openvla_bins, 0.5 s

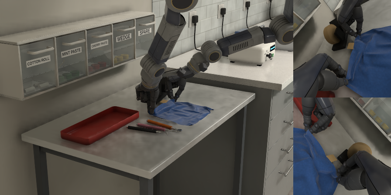R 105 2 1789, -14 93 35, -99 -16 3, 0, tips 15 40 125, 24 48 125, 6 47 126, -10 43 56, -22 41 51. L 17 45 1654, -1 93 37, 16 36 -92, 0, tips 16 -41 126, 25 -49 126, 9 -50 127, -10 -43 56, -22 -42 51. Base. Camera 1443, -1 -95 -31

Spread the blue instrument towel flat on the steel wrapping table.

127 128 128 128 128 128 0 128 128 128 128 128 128 128 128 128 128 128 128 128 128 128 128 127 130 128 128 128 0 128 128 128 128 128 128 128 128 128 128 128 128 128 128 128 128 128 128
